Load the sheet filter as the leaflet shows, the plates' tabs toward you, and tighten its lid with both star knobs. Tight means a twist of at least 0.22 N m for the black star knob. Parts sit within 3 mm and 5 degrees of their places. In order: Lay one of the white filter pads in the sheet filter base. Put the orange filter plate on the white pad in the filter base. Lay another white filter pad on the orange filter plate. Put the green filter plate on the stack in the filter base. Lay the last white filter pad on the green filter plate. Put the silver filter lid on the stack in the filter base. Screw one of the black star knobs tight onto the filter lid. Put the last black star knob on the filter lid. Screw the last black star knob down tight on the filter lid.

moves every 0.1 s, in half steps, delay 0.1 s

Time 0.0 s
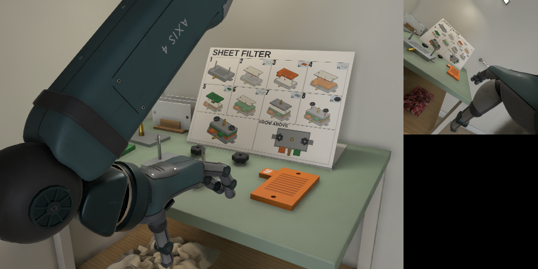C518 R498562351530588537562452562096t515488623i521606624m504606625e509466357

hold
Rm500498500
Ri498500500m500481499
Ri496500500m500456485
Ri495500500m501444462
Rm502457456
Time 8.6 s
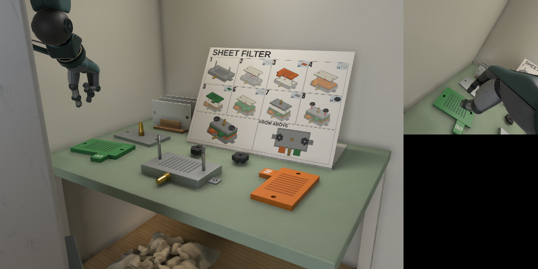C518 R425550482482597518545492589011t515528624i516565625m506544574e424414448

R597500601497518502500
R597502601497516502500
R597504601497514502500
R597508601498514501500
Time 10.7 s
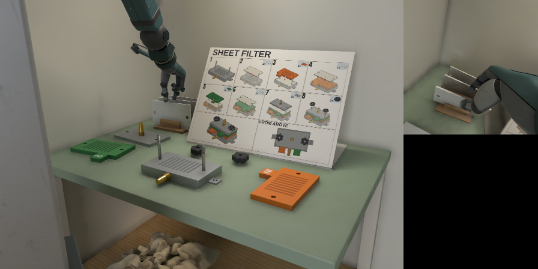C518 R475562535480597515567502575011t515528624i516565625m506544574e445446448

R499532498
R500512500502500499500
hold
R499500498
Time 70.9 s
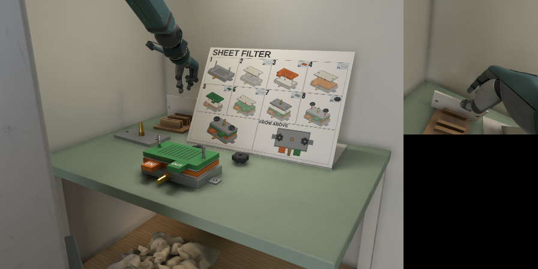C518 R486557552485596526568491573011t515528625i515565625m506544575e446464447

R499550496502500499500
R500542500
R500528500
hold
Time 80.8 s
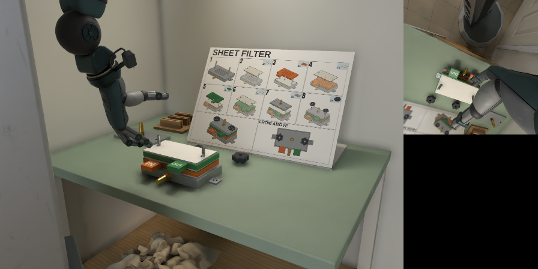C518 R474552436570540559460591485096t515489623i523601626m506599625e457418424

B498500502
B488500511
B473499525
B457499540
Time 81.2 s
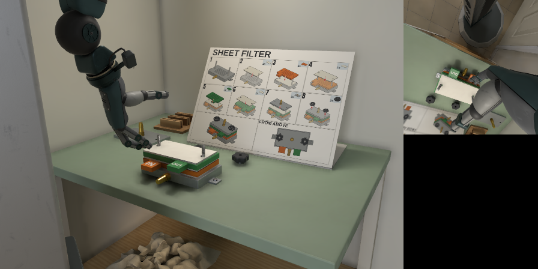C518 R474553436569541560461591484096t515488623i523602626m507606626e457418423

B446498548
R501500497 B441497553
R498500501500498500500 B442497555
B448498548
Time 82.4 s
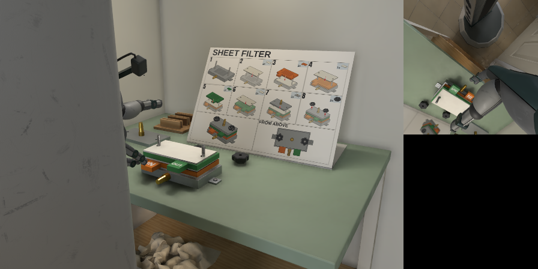C518 R474553415552540576466591475096t515488623i523602625m507606626e460418399

hold
hold
R501496504503508505500t500518502i500490500m500488500
R497490514508518512500
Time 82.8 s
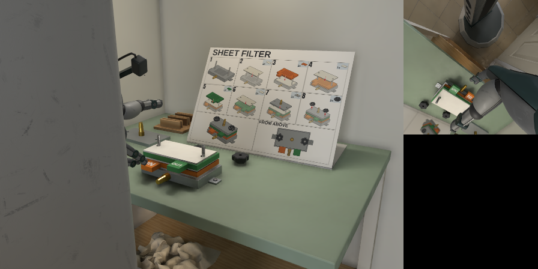C518 R474553415552540576466591475096t515488623i523602625m507606626e460418399

R488486541513534523500i500491500m500489500
R479486571516548535500t500511500i501492499m500489500
R475490600517556541500t500511500i500490500m500489500
R471496617520560545500t500512500i500490500m500488500
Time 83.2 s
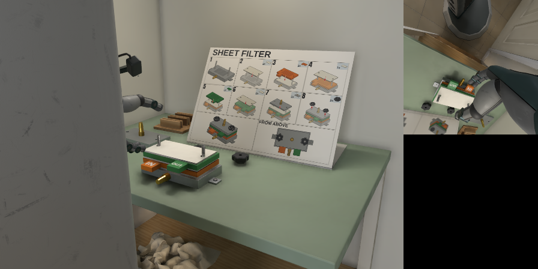C518 R472550422561543566449586491071t515506625i524591626m507593626e455414398

R469500628518562546500t500511500i500488500m500488500
R467504632516562547500t500509500i500488500m500488500
R467506632515562545500t500509500i500488500m500487500
R468508631515562545500t501501499i500499499m500498499
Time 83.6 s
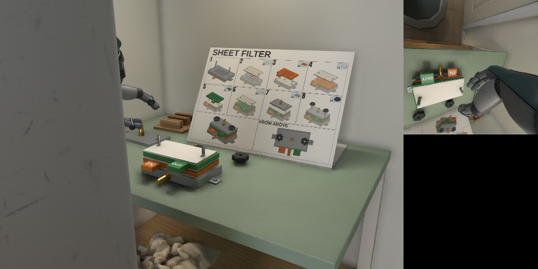C518 R468551446569557543429565528043t515519625i524576626m507577626e447414401

R469512628513562546500t501507498i500496499m500496498
R469514628513564546500t500501500i500498500m500498500
R469516625512564545500t500506500i500494500m500495500
R472518621512564545500t500508498i499494499m500494499
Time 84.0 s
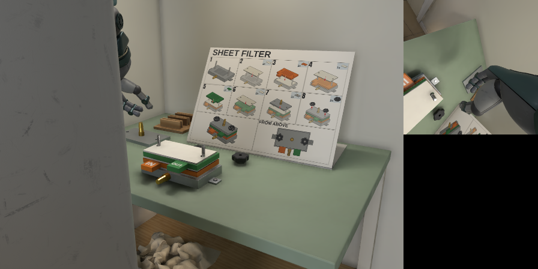C518 R462553471562576519434538565030t516525624i524570625m506571625e443422407

R476522616512564545500t500501500i500499500m500499500
R478526612512564545500t500497501
R479532607511564546500
R482536597511564546500
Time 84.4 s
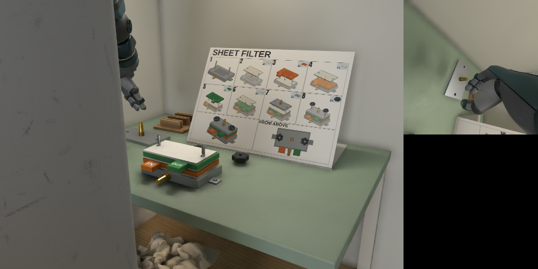C518 R457558495540592502461515591024t515528624i523567625m507568625e442436414

R487542583511560543500t500499500
R491546563512556540500
R495542539510544529500
R499532517506528520500
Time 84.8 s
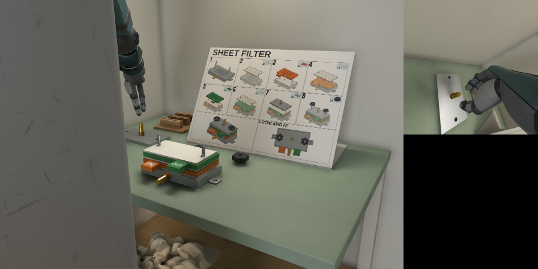C518 R453566512510600497501503600028t515525625i524568625m507568625e442455418

R502518506504514509500
hold
hold
hold
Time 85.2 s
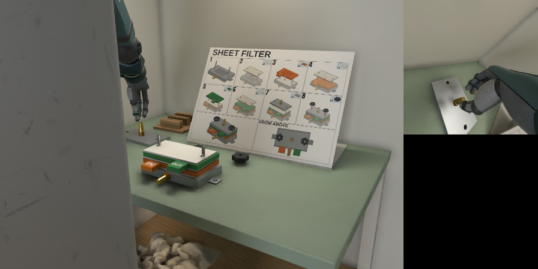C518 R452570515500600500514501599028t515525624i524568625m507568625e442461419

hold
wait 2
R501512497
R504528495
R504546495
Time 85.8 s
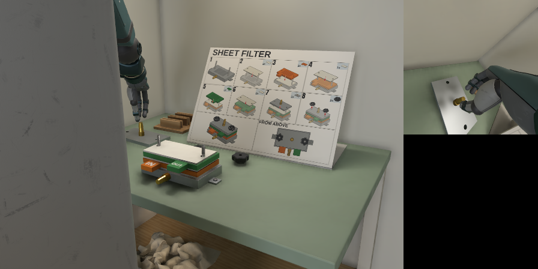C518 R452571514500600500514500599028t515525624i524568625m507568625e442462419

R502554499
R500550500
R499536498
R499520498
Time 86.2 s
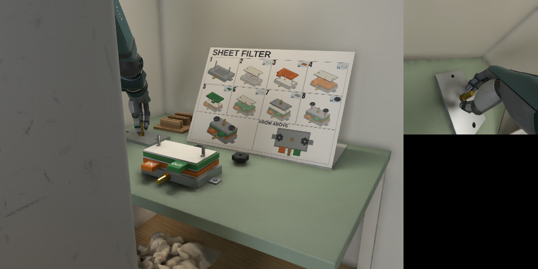C518 R453581514500600499514501599028t515525624i524568625m507568625e443471418

hold
R500502500
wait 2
Rt500505500i500496500m500495500
hold
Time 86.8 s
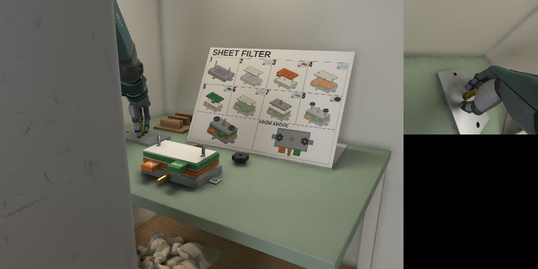C518 R452583514500600500514500599028t515525624i524568625m507568625e443474418

Rt500506500i500495500m500495500
Rt500506500i500495500m500495500
Ri500495500m500495500
Rt500506500i500495500m500495500
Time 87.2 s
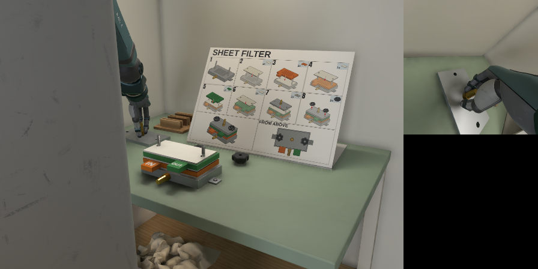C518 R452583514500600499514500599017t515530625i524562625m507562625e443474418

Rt500506500i500499500m500500499
Rt500507500i500501500m500501500
Rt500504498i500498499m500498499
Rt501508497i499494498m500494498
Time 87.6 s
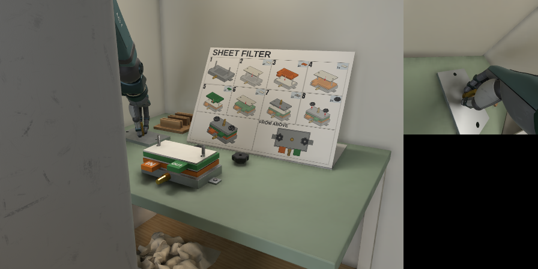C518 R452583514500600499514500599013t515533626i524561626m507562625e443474418

Rt501512495i499491497m499491497
Rt501515495
R500492500
R500476500
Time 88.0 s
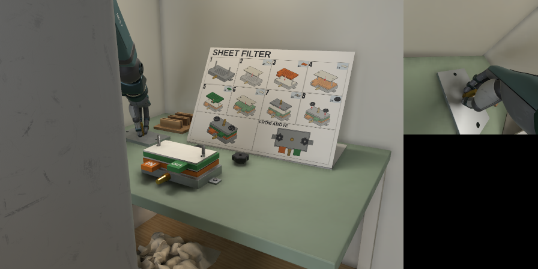C518 R452583514500600499514500599010t515534624i524559625m506559625e443474418

R506454491502502499500i498493498
R515436469
R523426444500504500500
R530430425499504498500
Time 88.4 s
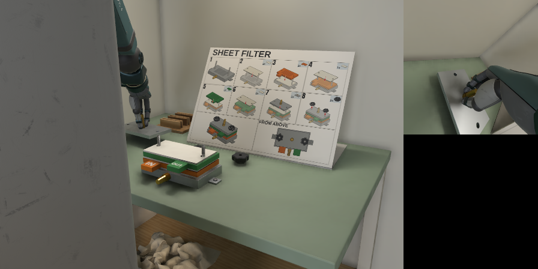C518 R454574510501600500515500599010t515535624i524559625m506559625e443463418

R535438415498504497500
R541446409498504497500
R544452407497504495500
R546458403495506496500
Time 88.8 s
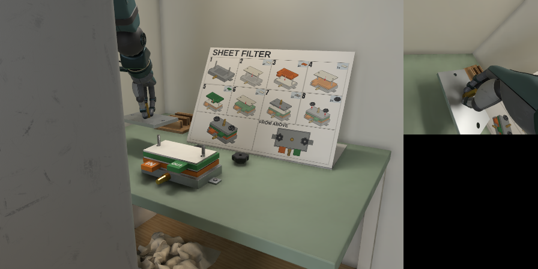C518 R462562493503600500518500598010t515535624i524559625m506559625e447440414

R546466403495506496500
R547472400497508495500
R547478400498508497500
R546484398496510498500
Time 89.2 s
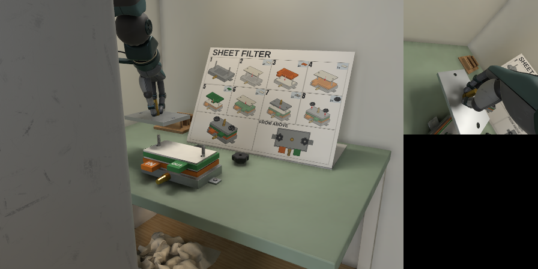C518 R471556473505600498523501597010t515535624i524559625m506559625e452426407

R548494397496512498500
R548502397497514499500
R542508411499514498500
R530512433499510498500
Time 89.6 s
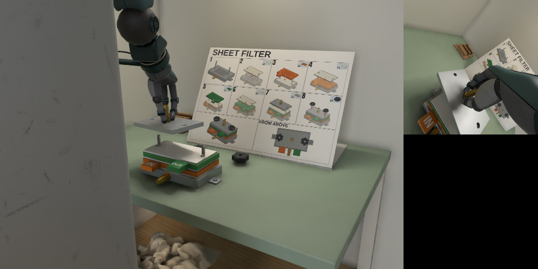C518 R480555452506600496531502595010t515535624i524559625m506559625e459419400

R519510459499506498500
R508504483498504501500
hold
hold
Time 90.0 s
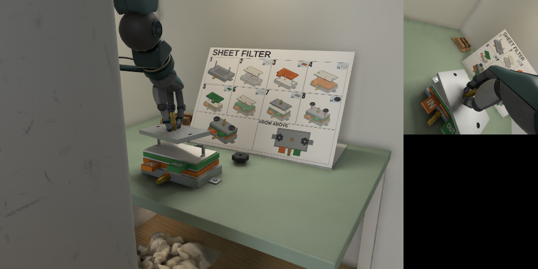C518 R483557445506600495535502593010t515535624i524559625m506559625e463419399

hold
hold
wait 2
R498506497505500497500
R498512494509502496500
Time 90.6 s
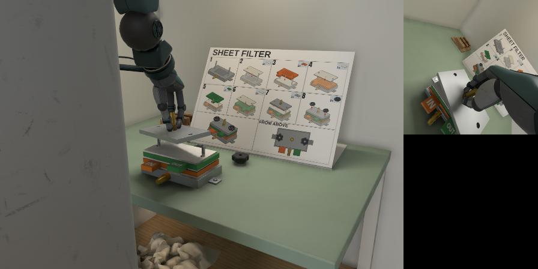C518 R483557445506600496535502593010t515535624i524559625m506559625e463419398

R498512494
R499508498
R500508500
R500510500
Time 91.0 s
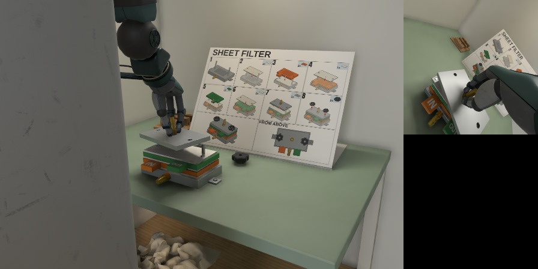C518 R483560444508600499536498593010t515535624i524559625m506559625e464421400

R500508500
R500506500
R505502504t501513496i498492497m500493497
R510500508
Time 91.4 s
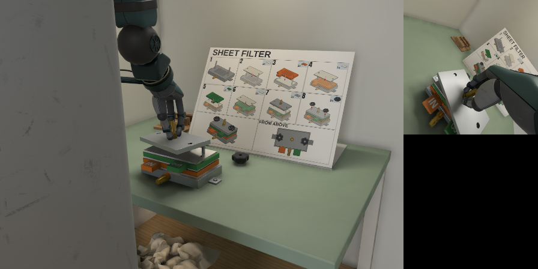C518 R483562445508600499536498593010t515535624i524559625m506559625e464423401

R512498511500502500500
R513496513
R514496515
R510496512
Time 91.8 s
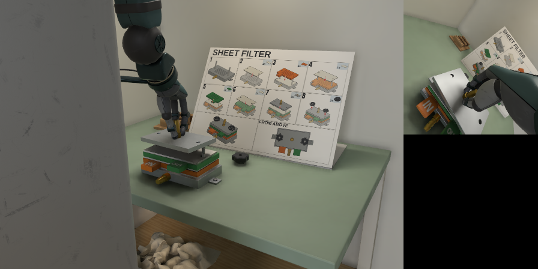C518 R485562447508600499537498593009t512534624i524558625m506559626e465424401

R507496507
Rt506514496i499494498m500492496
hold
hold
hold
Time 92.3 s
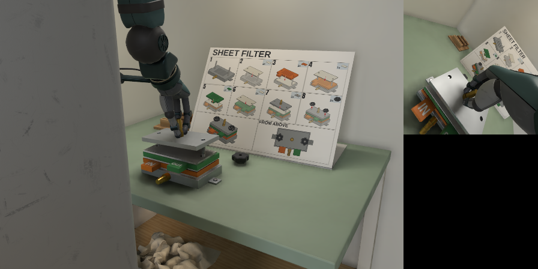C518 R486562448508600499537498593009t512534624i524557625m506559625e465425401

hold
hold
R503498501502502499500t507514495
hold
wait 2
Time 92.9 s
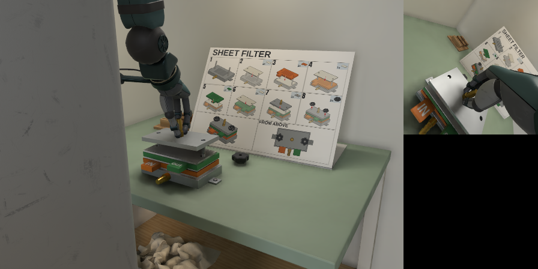C518 R486562449508600500537497593009t512534624i524557625m506559625e465425401

hold
R503498498t508515496
hold
R504502499
R503504501
R503506501
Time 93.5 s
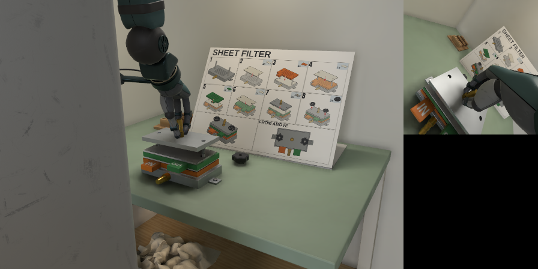C518 R487562448508600500537497593009t515534624i524557625m506559625e465425401

R502504499
R502502499
hold
hold
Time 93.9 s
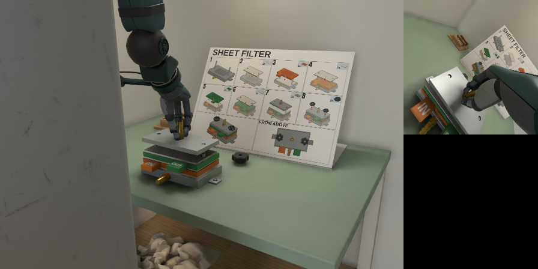C518 R487564448508600500537497593009t515534625i524557625m506559625e466426402

hold
R503504501
R503510501499498498500
R503514501
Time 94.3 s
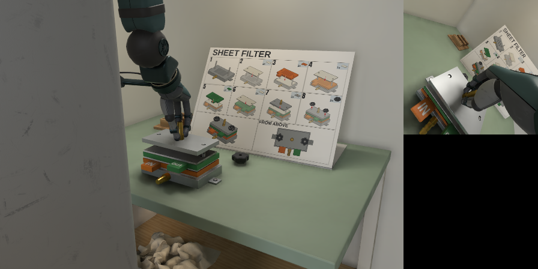C518 R487564448508600500537497593009t516534625i524557625m506559625e466427402

R503516501
R502516499
R502512499
R503506501
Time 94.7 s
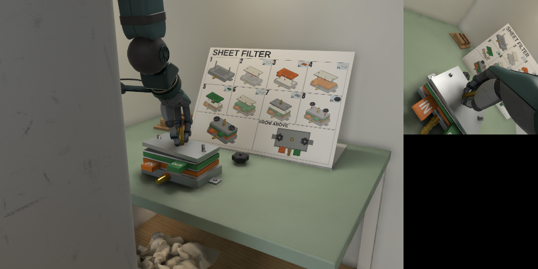C518 R487567448509600499536498593009t516534625i524557625m506559625e466430403

hold
Rt503515495
hold
R503506501t502511497i499496499m500495498
Rt501504499i499499499m500498499
Rt500499500i500501500m500501500
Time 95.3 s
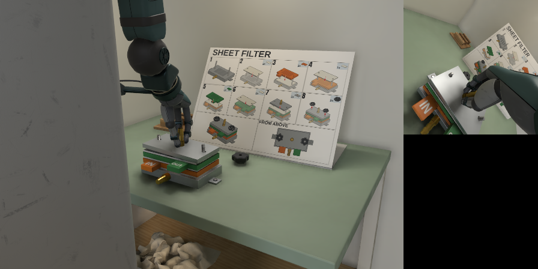C518 R487568448509600499536497593009t516533625i524557625m506559625e466430403

Rt500497500i500503500m500503500
R500500500t500495500i500505500m500506500
R499482498t500492499i500510500m500510500
R499460498t500492499m500507500
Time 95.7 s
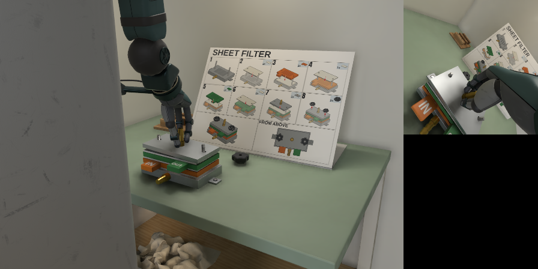C518 R487567448509600499536498593018t516529625i524561625m506563625e467430403

R499442498t500496500i500505501
R499442498t499500500
R500464500
R500486500t500501500
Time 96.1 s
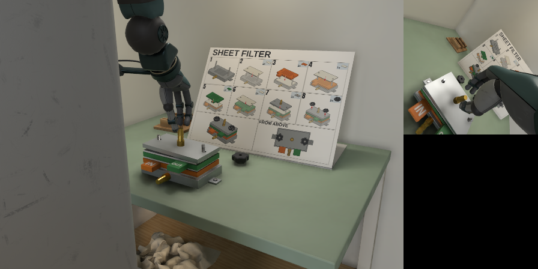C518 R487557448509600500536497593029t515524624i524568626m506568625e464421399

hold
R500500500
hold
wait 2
R485500510499498503500
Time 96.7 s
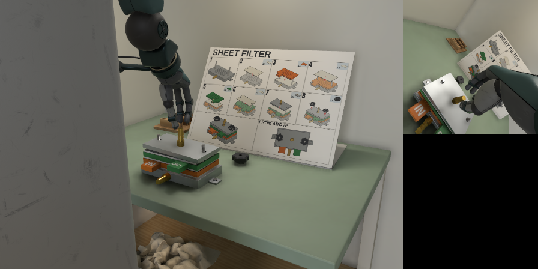C518 R487556448509600499536497593028t515525624i524568626m506568625e464420398

R468506521501498504500
R461534528502504511500
R464560526502510513500
R478560517500508512500
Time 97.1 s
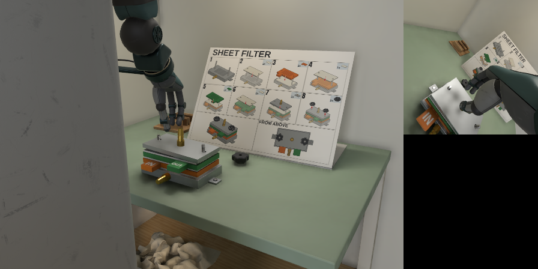C518 R481560452503600500538499593028t515525624i524568626m506568625e462422401

R488540508
R497526502
R497520499
R500514500
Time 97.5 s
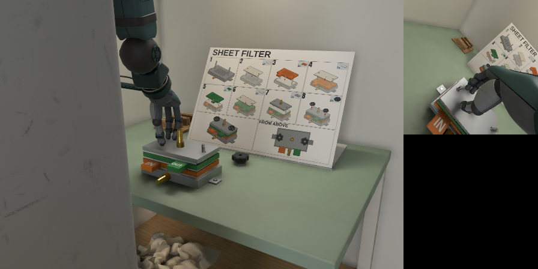C518 R479569454500600500540500592028t515525624i524568626m506568625e462430406

Rt500501500i500501500
hold
hold
R500486500i500501500
R500464500
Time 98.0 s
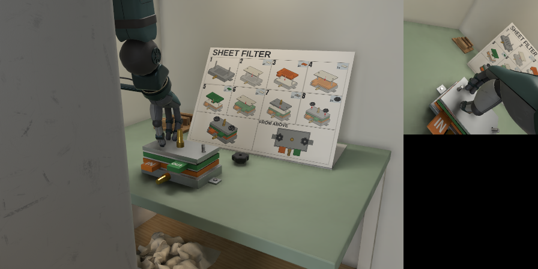C518 R479569454500600500540500592028t515525624i524568625m506568625e462431406

R500448500
R501448497
R500464500
hold
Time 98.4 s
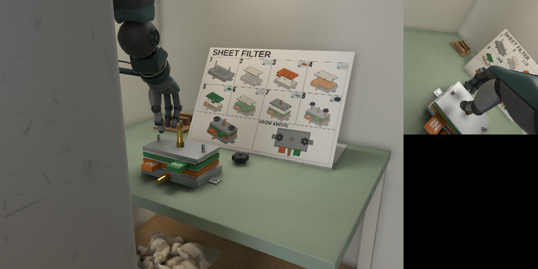C518 R479559454500600500540500592028t515526624i524568625m506568625e460423403

hold
hold
hold
hold
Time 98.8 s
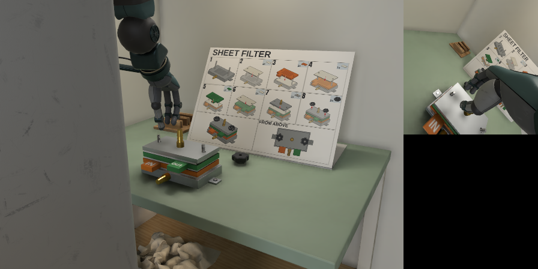C518 R479558454500600500540500592028t515526624i524568625m506568625e460422402

hold
Rt500499501i500502501m500499500
Rt500491502i499511502m499492496
Rt500478502i497523502m499479478
Rt500470500i493530499m499478463
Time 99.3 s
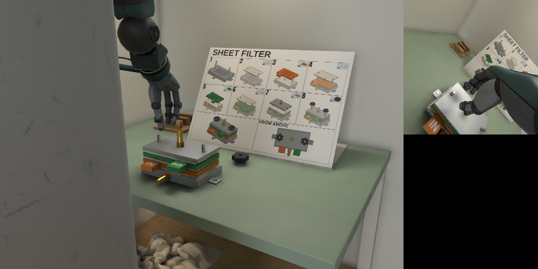C518 R479558454500600500540500592033t515521626i523575627m506564623e460422402

Rt500471497i493526497m499487460
Rm500495473
Rm501498486
Rm501498493
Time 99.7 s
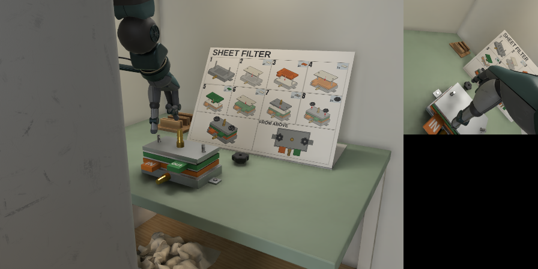C518 R479558454500600500540500592069t515490624i516603625m505545579e460422402

Ri499502499
R505498508t500511501i499487501
R516494525501504502500
R539498553504514507500t500514501i500488500
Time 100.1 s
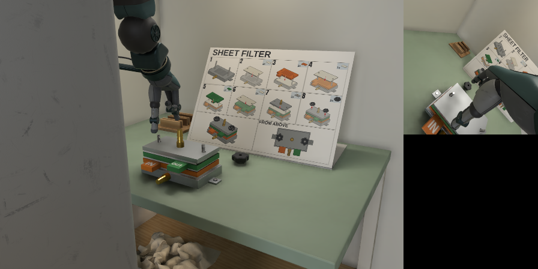C518 R479558455500600500540500592061t515494624i515597626m506543574e460422402

R567512578508526512500t500511500i500491499
R586538585506528513500t500511500i500489500
R588566576505522508500t500512500i500494500
R567578552504514502500t500504500i500494500
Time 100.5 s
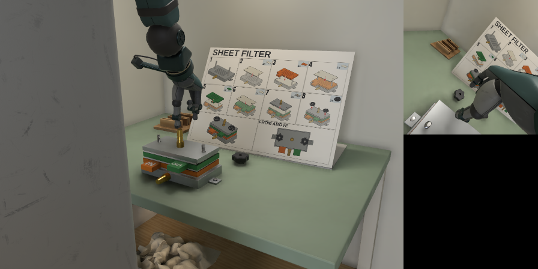C518 R493563471492600504554501584040t515508625i515583625m506543574e465430404

R536570526503506501500t500503500
R514546507t500502500i500497500
R504522499t500503500
Rt501500500i500498500
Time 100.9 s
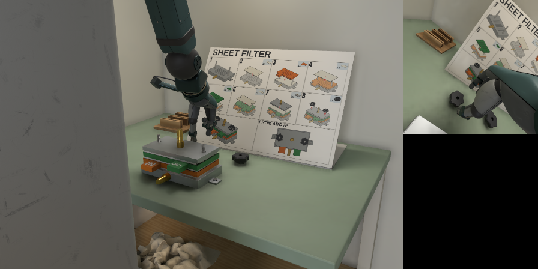C518 R499575476492600505558500582033t515513625i515579625m506543574e469446408

Rt500505500i500493500m500500499
Rt500502500i500498500m500501500
Rt500501500i500502500
Ri500504500m500500501
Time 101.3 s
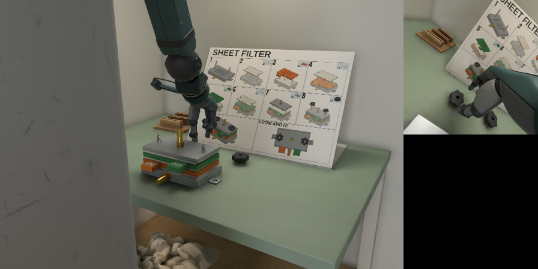C518 R500575476492600506558500582028t515516625i515575625m506543574e470447408

hold
hold
R490514507499496498500
R482530512498492497500
R482542509
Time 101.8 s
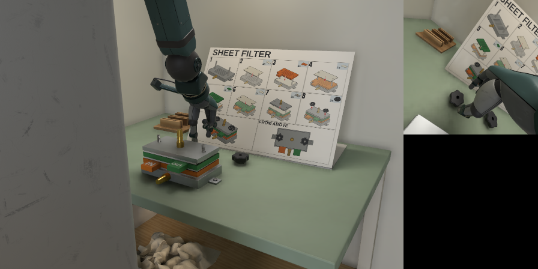C518 R499576476492600506557500582031t515515625i515578625m506543574e469448408

R491542504
R497528499500500500500
R500510500
hold
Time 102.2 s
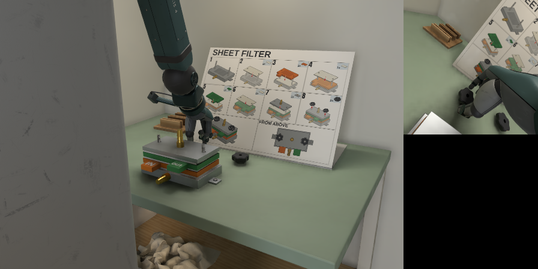C518 R497584477493600505555500584031t515515625i515578625m506543574e469455410

hold
Rt500506500i500495500
hold
R500500500i500495500
Rt500505500i500495500
